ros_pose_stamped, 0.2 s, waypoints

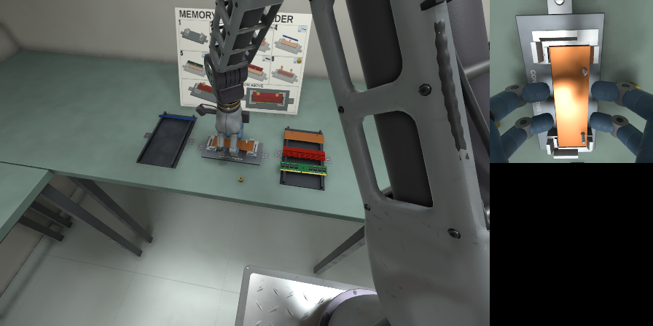R 708 319 21, 0 -1 -100, 100 0 0, 38, tips 18 -28 130, 18 27 130, -18 27 130, -18 -27 130. Camera 272 203 546, 58 10 -81, 17 -98 0
pose: {position: {x: 0.7079, y: 0.3192, z: 0.0210}, orientation: {x: 0.707, y: 0.707, z: -0.004, w: 0.002}}
gripper: {position: 0.0385}
thumb: {thumb_x: 0.0184, thumb_y: -0.0277, thumb_z: 0.1299}
index: {index_x: 0.0184, index_y: 0.0268, index_z: 0.1302}
middle: {middle_x: -0.0184, middle_y: 0.0267, middle_z: 0.1304}
ring: {ring_x: -0.0184, ring_y: -0.0271, ring_z: 0.1305}

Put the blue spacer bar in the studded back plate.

pose: {position: {x: 0.7080, y: 0.3192, z: 0.0252}, orientation: {x: 0.707, y: 0.707, z: -0.004, w: 0.002}}
gripper: {position: 0.0382}
thumb: {thumb_x: 0.0184, thumb_y: -0.0269, thumb_z: 0.1300}
index: {index_x: 0.0184, index_y: 0.0271, index_z: 0.1301}
middle: {middle_x: -0.0184, middle_y: 0.0269, middle_z: 0.1303}
ring: {ring_x: -0.0184, ring_y: -0.0272, ring_z: 0.1304}
